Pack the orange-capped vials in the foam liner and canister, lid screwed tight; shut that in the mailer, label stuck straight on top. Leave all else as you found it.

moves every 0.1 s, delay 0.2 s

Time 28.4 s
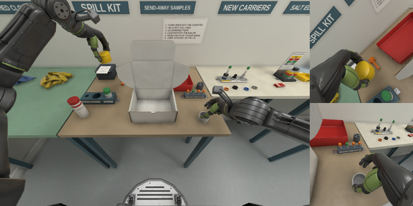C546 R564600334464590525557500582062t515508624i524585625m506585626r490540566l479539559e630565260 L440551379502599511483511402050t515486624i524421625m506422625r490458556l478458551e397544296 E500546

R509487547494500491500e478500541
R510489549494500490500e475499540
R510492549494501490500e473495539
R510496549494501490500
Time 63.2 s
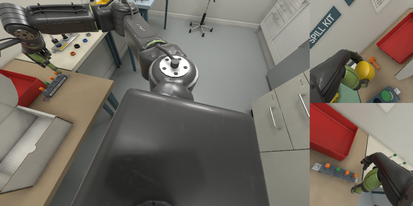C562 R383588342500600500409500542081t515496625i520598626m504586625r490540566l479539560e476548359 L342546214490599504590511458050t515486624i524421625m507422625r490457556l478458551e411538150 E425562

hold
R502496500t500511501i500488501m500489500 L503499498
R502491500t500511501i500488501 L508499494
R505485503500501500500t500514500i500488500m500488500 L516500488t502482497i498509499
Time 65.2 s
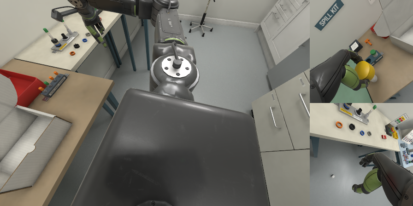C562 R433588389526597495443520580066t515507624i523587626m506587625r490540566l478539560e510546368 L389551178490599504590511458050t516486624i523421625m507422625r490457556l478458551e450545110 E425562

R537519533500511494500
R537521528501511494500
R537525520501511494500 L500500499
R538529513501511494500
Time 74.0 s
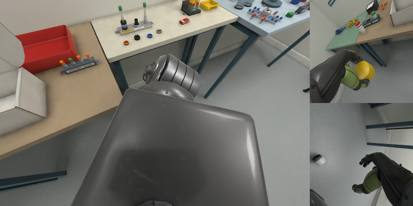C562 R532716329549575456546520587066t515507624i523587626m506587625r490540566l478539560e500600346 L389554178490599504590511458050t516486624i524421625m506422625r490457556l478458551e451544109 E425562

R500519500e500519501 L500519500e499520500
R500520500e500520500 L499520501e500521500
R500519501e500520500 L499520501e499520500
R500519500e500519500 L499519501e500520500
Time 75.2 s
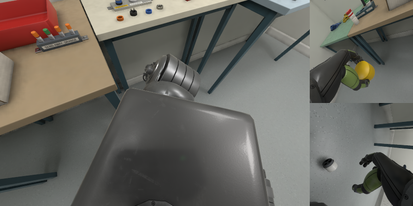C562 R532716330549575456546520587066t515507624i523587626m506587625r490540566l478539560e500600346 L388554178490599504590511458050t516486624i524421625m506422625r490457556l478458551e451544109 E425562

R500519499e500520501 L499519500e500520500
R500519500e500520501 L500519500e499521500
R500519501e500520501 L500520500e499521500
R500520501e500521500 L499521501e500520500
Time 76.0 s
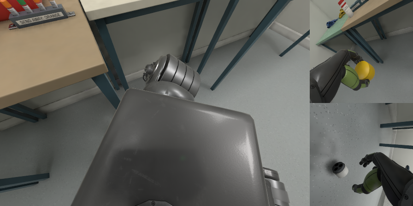C562 R532716329549575456546521587066t515507624i523587626m506587625r490540566l478539560e500600346 L388553178490599504590511458050t516486624i524421625m506422625r490457556l478458551e451544109 E425562

R500504500e500505501 Le499506500
Lt500482497m501508498
L500501500
hold
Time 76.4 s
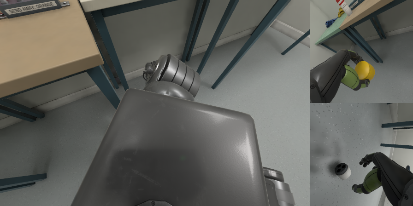C562 R532714329549575456546520587066t515507624i523587626m506587625r490540566l478539560e500600348 L388551178490599504590511458050t516486624i524421625m506422625r490457556l478458551e450545110 E425562

hold
hold
R498503500t500499500i500501500m500501500
R497506501
R496510502
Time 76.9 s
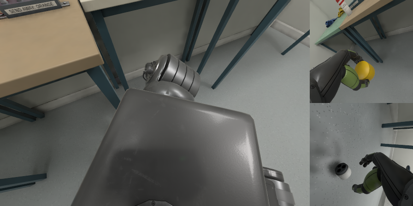C562 R532714329549575456546520587066t515507624i523587626m506587625r490540566l478539560e500600347 L389551178490599504590511458050t515486624i524421625m507422625r490457556l478458551e450545110 E425562

R495513502t500499500
R493514501 Lt502482498i498509499
R493514501
R495511501
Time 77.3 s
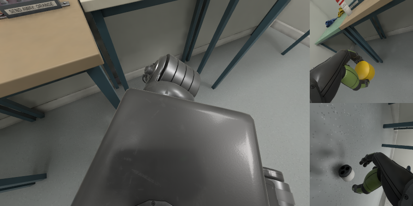C562 R530719330549575456546521586067t515506624i523588626m506588625r490540566l478539560e499603344 L389552178490599504590511458050t515486624i524421625m507422625r490457556l478458551e450545110 E425562

R498507501
R499503501500501500500
R499501500
hold
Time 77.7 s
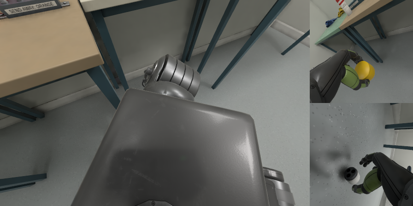C562 R528724331549575456546520586068t515506624i523588626m506588625r490540566l478539560e499607340 L389552178490599504590511458050t516486624i523421625m507422625r490457556l478458551e450545110 E425562

hold
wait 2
R501501499t500503500i500499500m500498500
R502504498t500509500i500496500m500496500r500500498l500501498
R503507497t500503500i500499500m500499500r500500499l501500500
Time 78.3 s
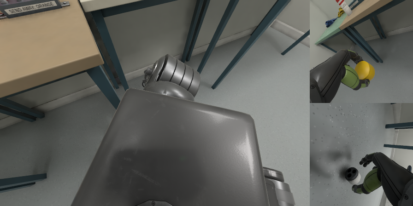C562 R528724331549575456546521586068t515506624i523588626m506588625r490540566l478539560e499608340 L389552178490599504590511458050t516486624i523421625m507422625r490457556l478458551e450545110 E425562

R505509496t500509500i500495500m500495500r500500498l501500499
R505511494499499500500t500498500i500499500m500499500r500500501l500500501
R506511494
R505510495
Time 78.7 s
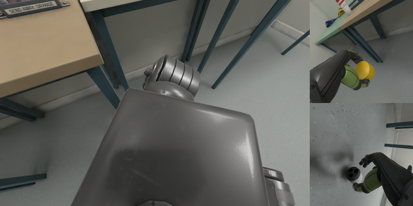C562 R529727329549575456547521586059t515512625i523585626m506585625r490540565l479539559e500610336 L389552178490599504590511458050t516486624i523421625m507422625r490457556l478458551e450545110 E425562

R505507496
R503505497
R502503498
hold
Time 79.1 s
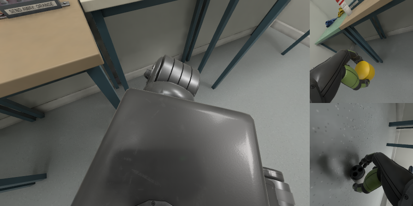C562 R532731327549575455546521586060t515510625i523584626m506584625r490540566l478539560e501614331 L389552178490599504590511458050t516486624i523421625m507422625r490457556l478458551e450545110 E425562

R500500500
Rt500504500i500496500m500495500
hold
Rt500505500i500495500m500495500
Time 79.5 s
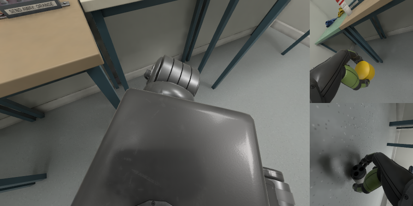C562 R532732327549575455546521586060t515510625i523584626m506584625r490540566l478539560e502615330 L389552178490599504590511458050t516486624i523421625m507422625r490457556l478458551e450545110 E425562

Rt500504500i500495500m500495500
Rt500504500i500495500m500495500
Rt500504500i500495500m500495500
Rt500499500i500495500m500501500
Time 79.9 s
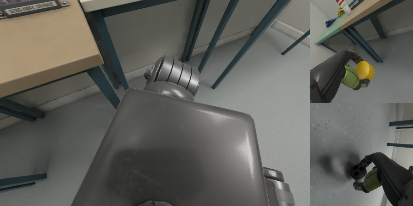C562 R532732327549575455546521586049t515514625i523579626m506578625r490540566l478539560e502615330 L389552178490599504590511458050t516486624i523421625m507422625r490457556l478458551e450545110 E425562

Rt500504499i500498499m500498499
Rt501513498i500496499m500495499r500500498l501500498
Rt501521497i499492499m500491498r500500497 Li500509499m499509498
Rt501521497i499491499m500491498r500500497l501500497
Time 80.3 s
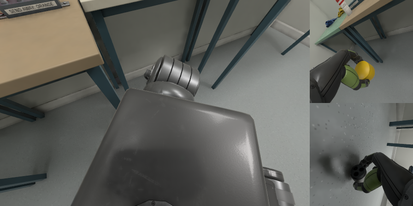C562 R532732327549575455546521586046t515515624i524575625m506576625r490540566l478539560e502615330 L389552178490599504590511458050t516486624i523421625m507422625r490457556l478458551e450545110 E425562

Rt501521496i499489498m500489497r500500497
Ri499488498r500500497l501500498
Rr500500497l500500498
Ri499489498r500500497l500500498
hold
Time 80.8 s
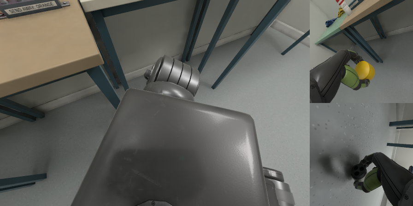C562 R532732327549575455546521586044t515517624i524575625m506576625r490540561l479539556e502615330 L389552178490599504590511458050t516486624i524421625m506422625r490457556l478458551e450545110 E425562

Rr500501497l500501498
hold
hold
Rt502520496r499501499l500501498
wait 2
R500499499r500502499l500501499 L499499501
R500496499e498496499 L499496501e500496500
R500492500e498492498 L499491500e500491500
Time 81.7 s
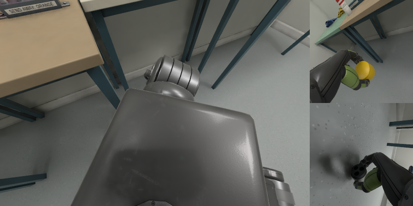C562 R532732327549575455546521586044t515517624i524575625m506576625r490541557l478541551e502615330 L389552178490599504590511458050t516486624i524421625m506422625r490457556l478458551e450545110 E425562

R500487501e500487498 L499487500e501487500
R500483500e501483499 L499484500e501483500
R500480500e500480501 L499480501e500480500
R501477500e499477505 L500476501e498480501
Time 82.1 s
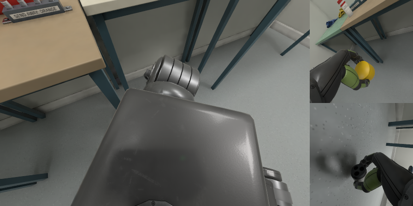C562 R532732326549575455546521586044t515517624i524575625m506576625r490543556l478542551e501615330 L388552178490599504590511458050t516486624i524421625m506422625r490457556l478458551e450545110 E425562

R500474500e499475508 L500474501e496480502
R500477500e499477504 L499478501e498480501
R500480500e500480500 L499480501e500481500
R500480500e500480500 L499480500e500481500
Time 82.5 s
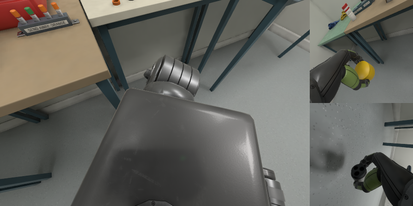C562 R533731326549575456546521586044t515517624i524575625m506576625r490543556l478542551e501614332 L389550178490599504590511458050t516486624i524421625m506422625r490457556l478458551e449545110 E425562

R500479500e500480501 L499479500e500480500
R499480500e500481500 L499481501e500480500
R499481500e500481498 L499482501e501481500
R500480500e500480499 L499480500e500480500
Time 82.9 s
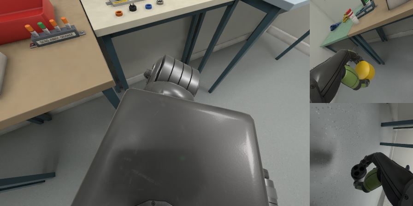C562 R533730326549575455546521586044t515517624i524575625m506576625r490543556l478542551e501613332 L389550178490599504590511458050t516486624i524421625m506422625r490457556l478458551e449545110 E425562

R500480500e500480499 L499480500e501480500
R500479501e500479501 L499479501e500480500
R500480500e500480500 L499479501e500480500
R500481500e500481499 L500481501e500480500
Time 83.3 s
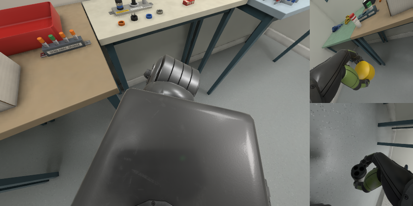C562 R532731326549575456546521586044t515517624i524575625m506576625r490543556l478542551e501614332 L388550178490599504590511458050t516486624i524421625m506422625r490457556l478458551e449545110 E425562

R500481500e500481499 L500481500e501481500
R500479500e500480501 L499479500e500481500
R500480500e500480500 L499480501e500480500
R500480500e500480500 L499480501e500480500
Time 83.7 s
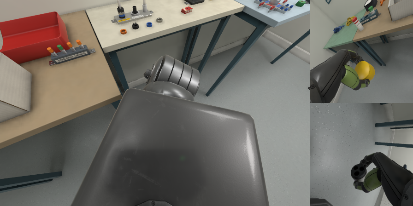C562 R533731326549575455546521586044t515517624i524575625m506576625r490543556l478542551e501614332 L389550178490599504590511458050t516486624i524421625m506422625r490457556l478458551e449545110 E425562

R500481500e500481499 L499481500e501481500
R500480501e500481500 L499481500e500481500
R500480500e500480500 L500480501e500481500
R500481500e500481499 L500480501e500480500
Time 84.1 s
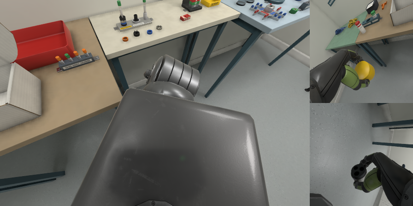C562 R533731326549575455546521586044t515517624i524575625m506576625r490543556l478542551e501614332 L388550178490599504590511458050t516486624i524421625m506422625r490457556l478458551e449545110 E425562

R499481500e500481500 L499481501e500480500
R500480500e500481501 L499481500e500481500
R500481501e500481499 L500481501e500481500
R500480500e500480500 L500480501e500481500
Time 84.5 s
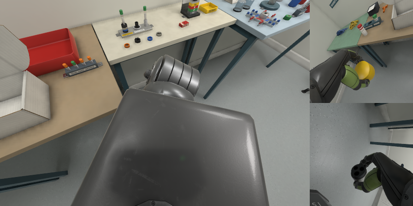C562 R533731326549575455546521586044t515517624i524575625m506576625r490543556l478542551e501614332 L388550178490599504590511458050t516486624i524421625m506422625r490457556l478458551e449545110 E425562

R500480500e501481500 L499480500e500480500
R499483501e501483496 L499483500e502481499
R500487500e501487491 L500487501e504482498
R500492499e501492493 L500491501e503488499
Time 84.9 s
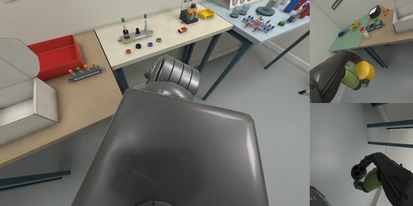C562 R533731326549575455546521586044t515517624i524575625m506576625r490543556l478542551e501614332 L389550178490599504590511458050t516486624i524421625m506422625r490457556l478458551e449545110 E425562

R500496499e501497498
Re500499502
R500499501
hold
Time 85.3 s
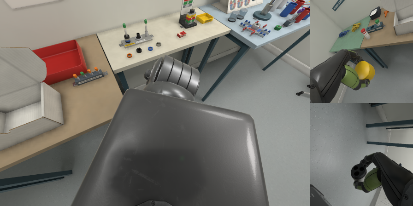C562 R533733326549575455546521586044t515517624i524575625m506576625r490543556l478542551e501616329 L389552178490599504590511458050t516486624i524421625m506422625r490457556l478458551e450545110 E425562

hold
hold
B501503496
B503510487
B506518475
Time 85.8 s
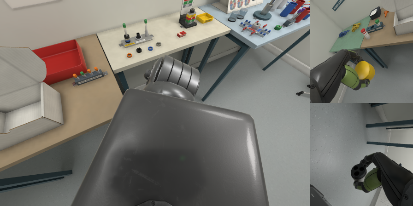C562 R533732326549575455546521586044t515517624i524575625m506576625r490543556l478542551e501615330 L389552178490599504590511458050t516486624i524421625m506422625r490457556l478458551e450545110 E425562

B508526465
R499498499501500500500 B510534456
B513540447
B515545439
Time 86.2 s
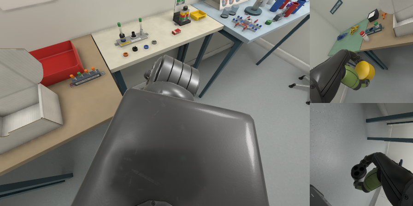C562 R532733326549575455546521586044t515517624i524575625m506576625r490543556l478542551e501615329 L388551178490599504590511458050t516486624i524421625m506422625r490457556l478458551e449545109 E425562

B517549433
B519552428
B520555424
B520556423
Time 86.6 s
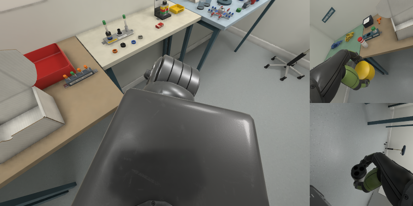C562 R532733326549575456546521586044t515517624i524575625m506576625r490543556l478542551e502615327 L388552178490599504590511458050t516486624i524421625m506422625r490457556l478458551e444545109 E425562

Lt502482497i498509499m500508499 B520556423
B519555424
B518553427
B517550432
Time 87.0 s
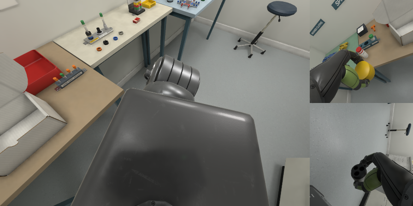C562 R532732327549575456546521586044t515517624i524575625m506576625r490543556l478542551e501615330 L388552178490599504590511458050t516486624i524421625m506422625r490457556l478458551e449545110 E425562

B516546438
B514540445
B512534453
B509527463
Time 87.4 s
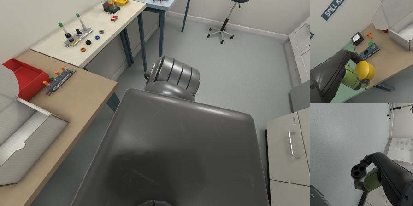C562 R533732327549575456546521586044t515517624i524575625m506576625r490543556l478542551e501615330 L389552178490599504590511458050t516486624i523420625m506422626r490457556l478458551e450545111 E425562

B506520473
B503512484
hold
Lt500482497
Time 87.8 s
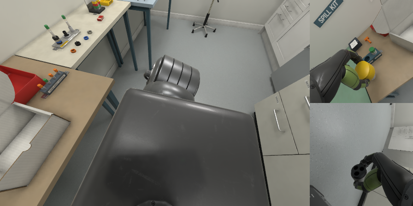C562 R533732327549575456546521586044t515517624i524575625m506576625r490543556l478542551e502615330 L389552178490599504590511458050t516486624i523420625m506422626r490457556l478458551e450545111 E425562

hold
hold
hold
hold
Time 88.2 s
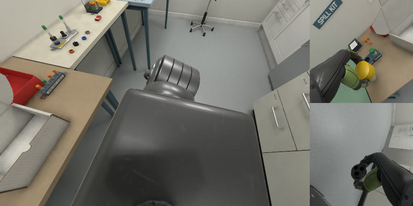C562 R533733326549575456546521586044t515517624i524575625m506576625r490543556l478542551e501615330 L389552178490599504590511458050t516486624i523420625m506422626r490457556l478458551e450545110 E425562

hold
hold
E503499
E517496
E543490
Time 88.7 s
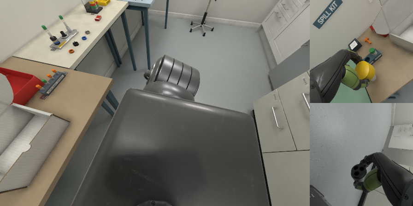C562 R533732326549575456546521586044t515517624i524575625m506576625r490543556l478542551e501615330 L389552178490599504590511458050t516486624i523420625m506422626r490457556l478458551e450545110 E425562

E576484
E607477
E631472
Lt499482497i500509499 E646469
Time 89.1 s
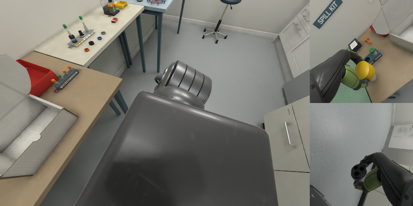C561 R542733322544575451555521581044t515517624i524575625m506576625r490543556l478542551e512616329 L383552190491599505585511449050t516486624i523420625m506422626r490457556l478458551e437545116 E431561

E650468
E645469
E628473
E603478
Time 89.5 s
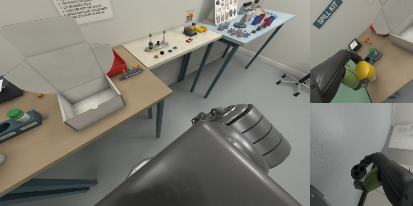C553 R588735277505575434593521531044t515517624i524575625m506576625r490543556l478542551e567618300 L381555268496599510537511408050t514486624i524420625m506422626r490457556l478458551e378548177 E469553

E570485
hold
hold
Lt502482497
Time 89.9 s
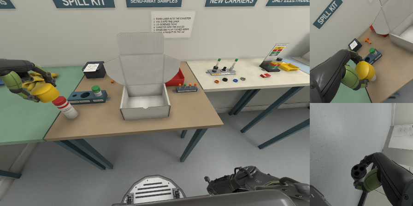C547 R599737229473575439596521483044t515517624i524575625m506576625r490543556l478542551e592620260 L413557319501599511489511401050t514486624i524421625m506422626r490457556l478458551e367550240 E497547

Rt503520496i498489498m500489497
hold
hold
hold
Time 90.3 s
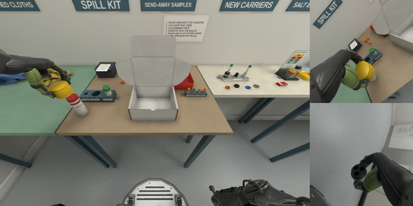C546 R598738223470575441595521478044t516517624i524575625m506576625r490543556l478542551e594620254 L418557324502599511483511402050t515486624i524421625m506422626r490457556l478458551e368550247 E500546

R504495502
R510489504t500521496
R518481506501499501500
R523474508
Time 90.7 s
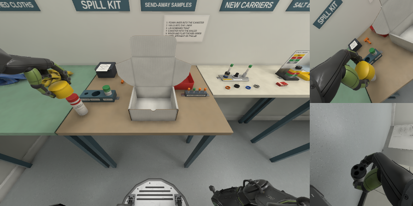C546 R598737223470575441595521478044t517517624i523575625m506575625r490543556l478542551e595620255 L418557324502599511483511402050t515486624i524420625m506422626r490457556l478458551e368550247 E500546

R530467510502499501500
R534463511502498501500
R536461512501499501500 Lt503482497i498509499
R535460513501499501500e531459500
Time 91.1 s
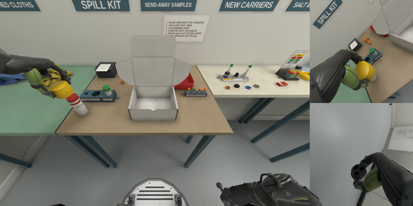C546 R609726227470576442595522480044t516517624i523575625m506575625r490543556l478542551e608608258 L418557324502599511483511402050t515486624i524420625m506422626r490457556l478458551e368550247 E500546

R535460513502498501500e528458497
R535460512502498502500
R534460514503498502500t499521496
R531460517504498502500
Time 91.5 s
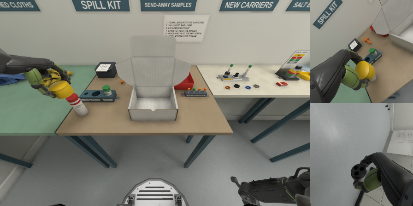C546 R624709233471577444596524483044t516517624i523575625m506575625r490543556l478542551e623590257 L418557324502599511483511402050t516486624i523420625m506422626r490457556l478458551e368550247 E500546

R528459520505496503500
R525458522506495504500 Lt500482497m500509497
R523458525507495504500
R522458526508494504500
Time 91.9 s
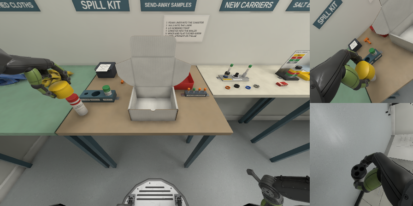C546 R638691240470580448595529489044t515517624i523575625m506575625r490543556l478542551e632571249 L418557324502599511483511402050t517486624i523420625m506422626r490457556l478458551e368550247 E500546

R522458526508494504500
R522458526508494505500
R521458527508494505500
R521458527508494505500
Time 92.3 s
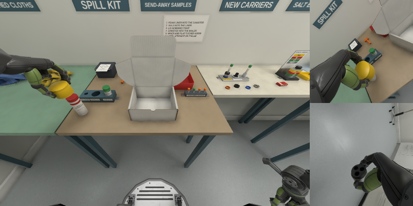C546 R647675251470583454594534500044t515517624i523575625m506575625r490543556l478542551e635556236 L418557324502599511483511402050t516486624i523420625m506422625r490457556l478458551e368550247 E500546

R520458527509494505500e498490477 Lt499482497i500509499m500508498
R519458527509494504500
R513457527509493505500
R507457528510493506500
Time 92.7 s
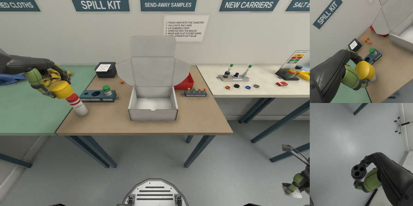C546 R658654264467587463590541515044t515517624i523575625m506575625r490543556l478542551e634549225 L418557324502599511483511402050t516486624i523420625m506422625r490457556l478458551e368550247 E500546

R500457529511492506500t502521496
R495457530512491506500
R492456530512491506500
R490456530512492507500
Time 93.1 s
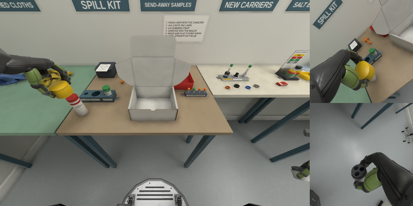C546 R661635277464589473584544532044t515517624i523575625m506575625r490543556l478542551e633546219 L418557324502599511483511402050t515486624i524420625m506422625r490457556l478458551e368550247 E500546

R489457531512491507500
R490457531513491507500
R490457531513491507500
R489457530512491506500e503508509
